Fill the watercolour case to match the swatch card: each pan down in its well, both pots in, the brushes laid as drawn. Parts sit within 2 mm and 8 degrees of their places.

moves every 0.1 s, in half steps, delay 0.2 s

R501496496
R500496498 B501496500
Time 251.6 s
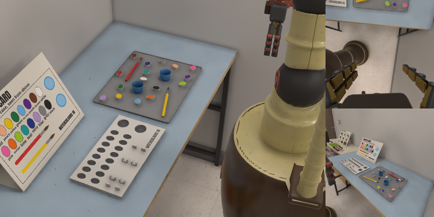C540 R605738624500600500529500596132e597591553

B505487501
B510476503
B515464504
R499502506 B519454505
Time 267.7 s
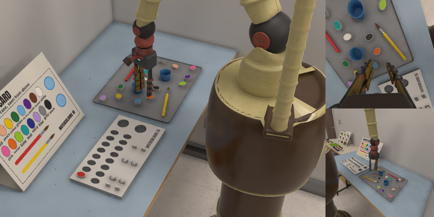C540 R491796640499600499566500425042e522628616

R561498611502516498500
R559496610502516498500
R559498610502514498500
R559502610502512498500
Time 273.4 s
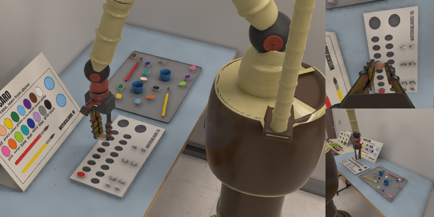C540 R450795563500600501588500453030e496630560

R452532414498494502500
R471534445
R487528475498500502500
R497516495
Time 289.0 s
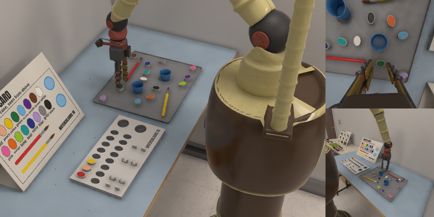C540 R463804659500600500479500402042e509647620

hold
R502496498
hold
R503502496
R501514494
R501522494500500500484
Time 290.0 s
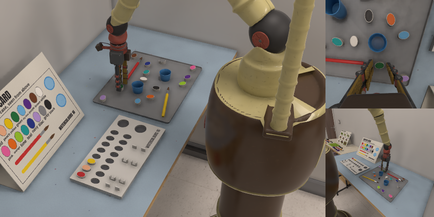C540 R463809658500600499479500402042e508651620

hold
hold
hold
hold
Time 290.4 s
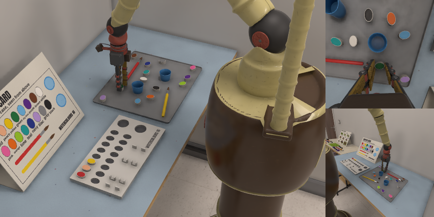C540 R463809658500600500479500402030e508651621

R500482498
R501464494
R499444477502498500500
R496438452500494500500
R489446418500478500500
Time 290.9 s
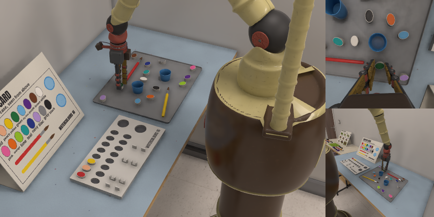C540 R462804658500600500479500402030e509645618

R484464388498462498500
R481480374498452498500
R480490371498446500500
R482496372498442500500
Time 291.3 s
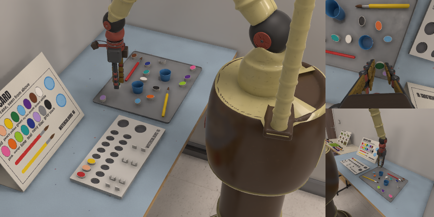C540 R460795639500600501499501400030e506635605

R484498372498442500500
R482498372498442500500
R484498370498442500500
R480496371498442502500
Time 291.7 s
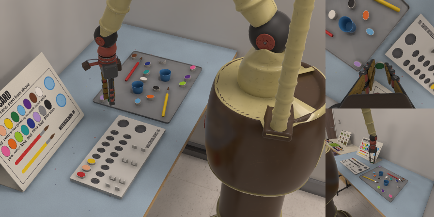C540 R455794612500600501540500409030e502632589

R482500372498444502500
R482502372498444500500
R481508375498444500500
R483520386498456500500
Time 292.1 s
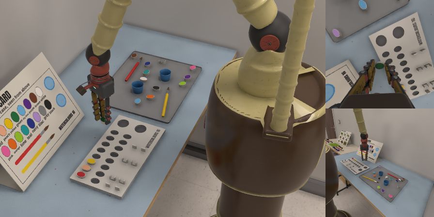C540 R451794584500600501575501434030e498631571

R487532403498472502500
R492536439498486502500
R497530473
R499516494
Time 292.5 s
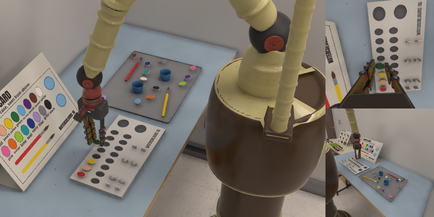C540 R447800561500600501590500457030e494636558

hold
hold
hold
R502498500
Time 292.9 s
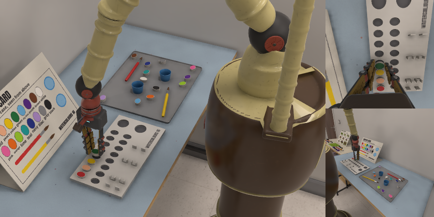C540 R447803559500600500591500458030e493638558

hold
R504498503
R503498505
hold
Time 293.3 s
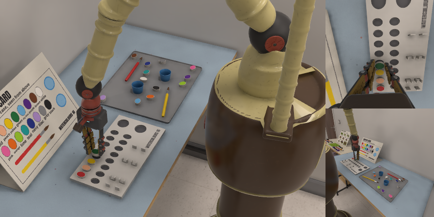C540 R447803559500600500591500458030e493638558

hold
hold
R502504500
R502512500
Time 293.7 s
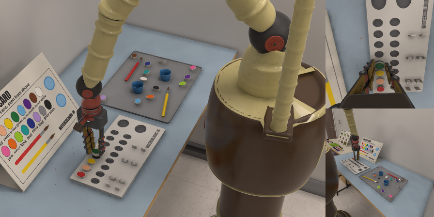C540 R447804559500600500591500458030e493638558

R502514502
R500510502
R502508502
R504506501
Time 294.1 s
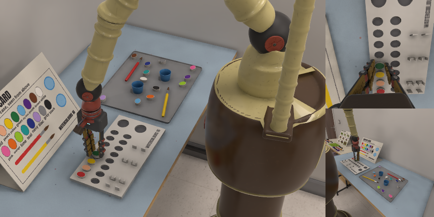C540 R446807559500600500591500458030e491641558

hold
R502500502
hold
hold
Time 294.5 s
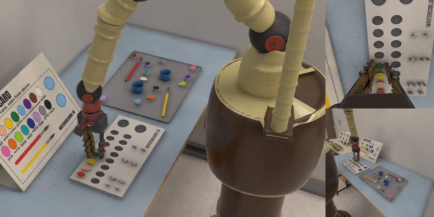C540 R447808559500600500591500458030e491642558

R502496500
hold
hold
hold
R504496503500500500512
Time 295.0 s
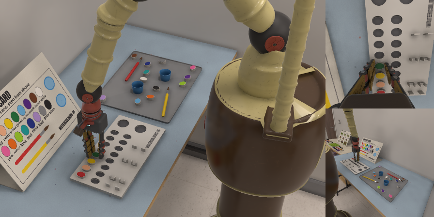C540 R447808559500600500591500458030e491642558

hold
hold
hold
hold
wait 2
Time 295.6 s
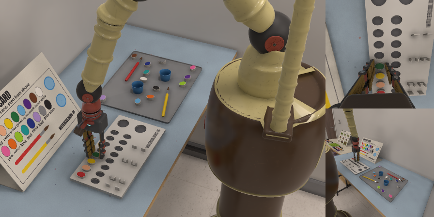C540 R447808559500600500591500458039e491642558

hold
R502492500
R502478500
R506462509
R515450528500502500500
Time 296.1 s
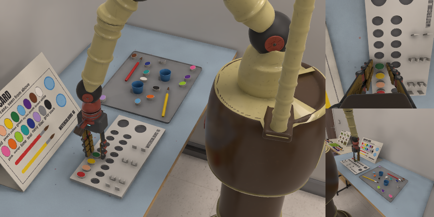C540 R447807559500600500591500458042e492641558

R525450554500512500500
R539462586498532500500
R549476606498550500500
R552488611500558500500
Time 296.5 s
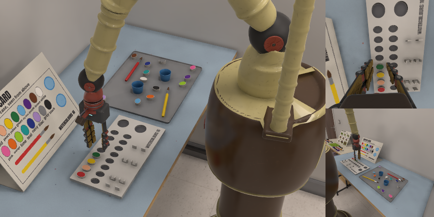C540 R450798567500600500588501452042e497632566

R551494609500562498500
R551498609500564498500
R551498609502562498500
R553498609502562498500
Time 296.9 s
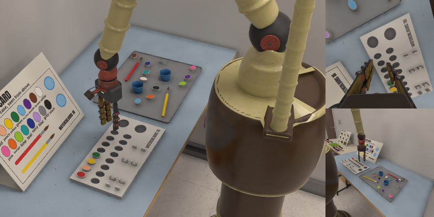C540 R461795591500600499559499419042e503629582

R550498611502562500500
R550502611502562500500
R549510606502558498500
R547522600502548498500
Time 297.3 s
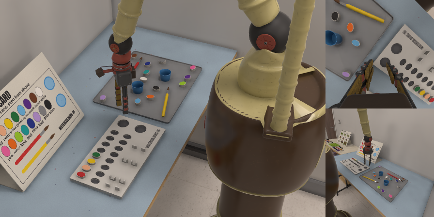C540 R472796615499600499516499401042e510629598

R538530582502532498500
R522532550502516500500
R510526520
R504512503
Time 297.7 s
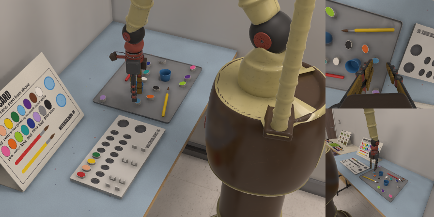C540 R481801634500600499485499401042e514635611

hold
hold
hold
hold
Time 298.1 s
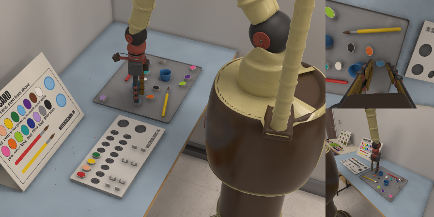C540 R481804636500600500484500401042e513637611

hold
R499496496
hold
R501496496
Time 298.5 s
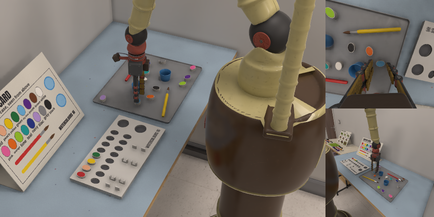C540 R481804636500600500484500401042e513637611

hold
hold
R503508496
R503520495500500500484
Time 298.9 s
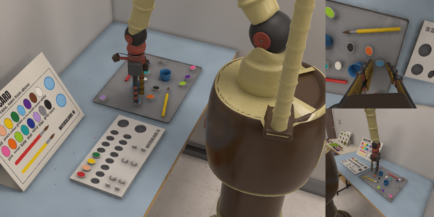C540 R481804635500600500484500401042e513637611

R503522496
R500516498
R500506498
R503500496
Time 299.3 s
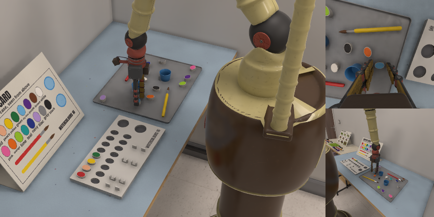C540 R481808635500600500484500401042e512641612

hold
hold
hold
hold
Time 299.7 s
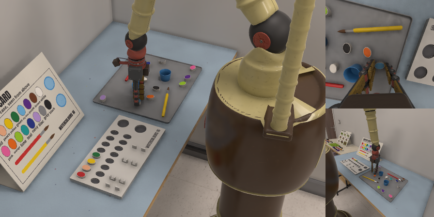C540 R481809635500600500484500401030e512641612

R500482498
R499464494
R492444478500498500500
R484438458500492500500
R473448433500474498500
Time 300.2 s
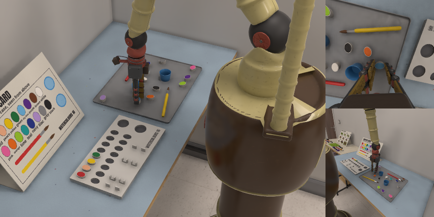C540 R481804634499600500485500401030e513635609

R463466413500454498500
R457480403500444500500
R456490399498440500500
R456494399498438500500
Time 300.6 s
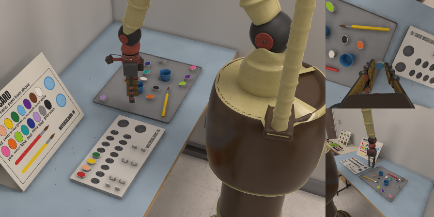C540 R474795619500600501509501400030e509628596

R457496401498438502500
R457496401498438502500
R458498399498438502500
R455502401498438502500
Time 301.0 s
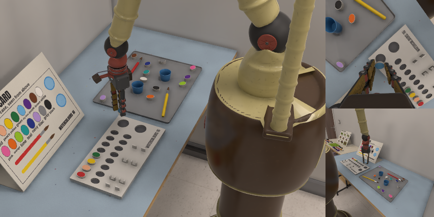C540 R464794597500600501552501415030e503628581

R457508403498440500500
R460520410498450500500
R466530419498462502500
R478534448498480502500
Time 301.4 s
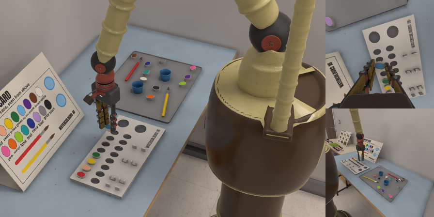C540 R454796576501600501584500446030e498631567

R490530478498494502500
R499518496
hold
hold
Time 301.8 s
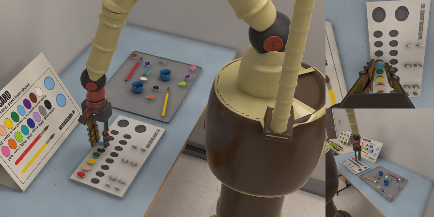C540 R450803566501600500591500458030e494637563

hold
hold
hold
hold
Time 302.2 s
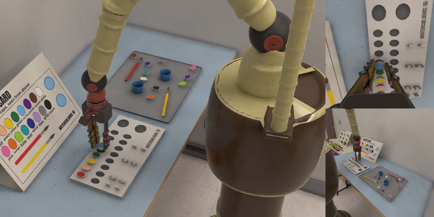C540 R450803566500600500591500458030e494637563

R503496505
hold
hold
hold
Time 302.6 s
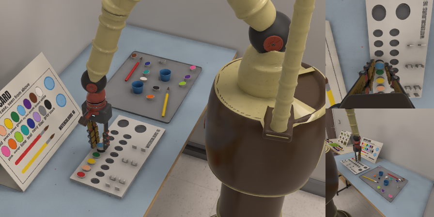C540 R450803567500600500591500458030e494637563

R502506500
R502514500
R502516500
R502510500
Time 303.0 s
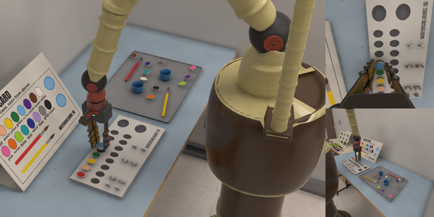C540 R450805566500600500591500458030e493639563

R504508501
R502506502
R502502502
hold
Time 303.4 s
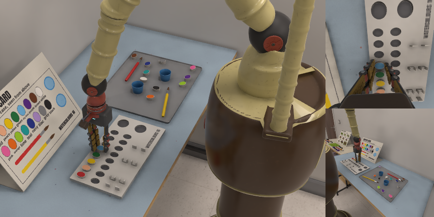C540 R450808566500600500591500458030e492641563

hold
R502498500500500500512
hold
hold
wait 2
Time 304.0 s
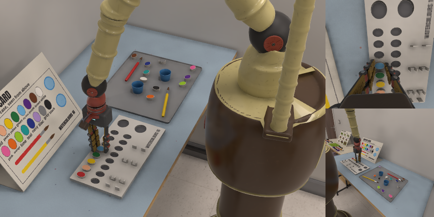C540 R450808566500600500591500458030e492641563

hold
hold
hold
R504488503
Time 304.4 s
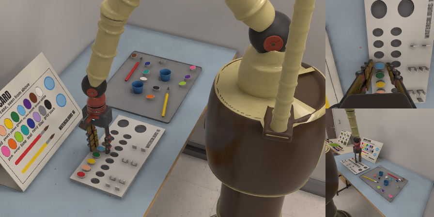C540 R450808566500600500591500458042e492642563

R502474502
R504460511
R508450530
R514450560500506500500
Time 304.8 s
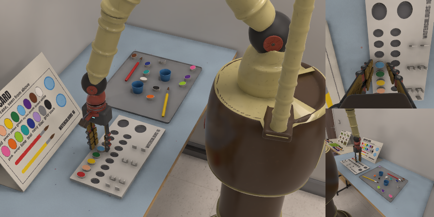C540 R450804567500600500591500457042e494638564

R517462593500514500500
R521478615500524500500
R521488623500534500500
R523494623500540500500
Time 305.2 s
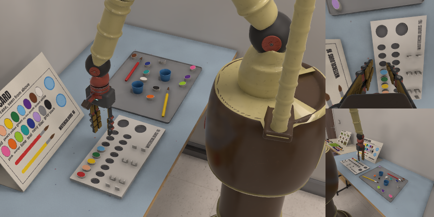C540 R453796585499600500586500449042e499631575

R523496623500542498500
R521496623502544498500
R521496625502544500500
R523498623502544500500
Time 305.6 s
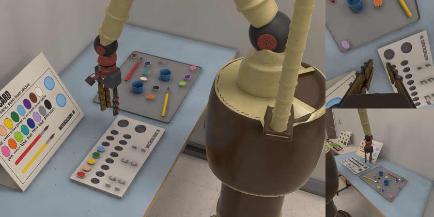C540 R458795612500600499566500425042e503632592

R521498623502542500500
R521498623502542498500
R521496623502544498500
R522496621502544500500
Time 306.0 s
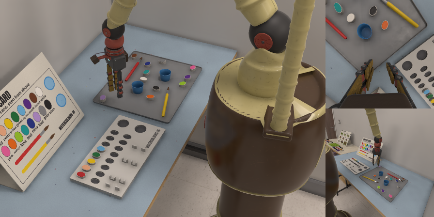C540 R462795639500600499539499408042e509636608

R520496621502542500500
R522498621502542500500
R519496623502544500500
R520496621502544498500
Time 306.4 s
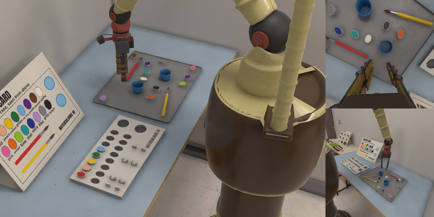C540 R467796666500600499507499400042e514642622

R520496621502542498500
R520498619502540500500
R522500619502538500500
R521510613504530501500
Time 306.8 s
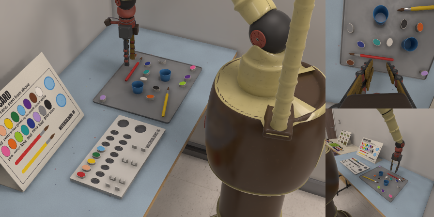C540 R471796693500600499475499403042e519651635

R518522602504520501500
R514530572502510500500
R506530538
R502520511
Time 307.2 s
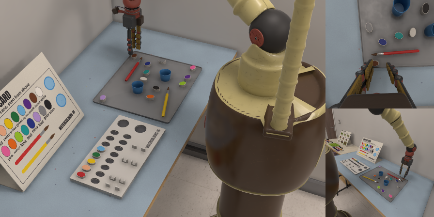C540 R475801715500600498459499409042e523667645

hold
R501496496
hold
hold
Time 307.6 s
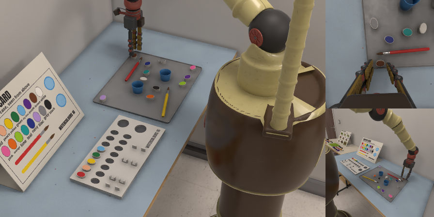C540 R475804716500600499460499409042e523671646

hold
hold
R502496492
hold
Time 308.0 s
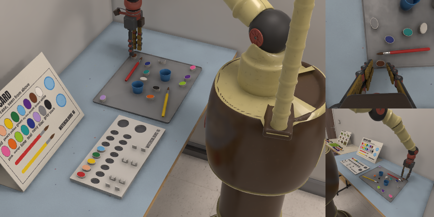C540 R475804717500600500460499409042e523671646

hold
R500494498
hold
R500498498
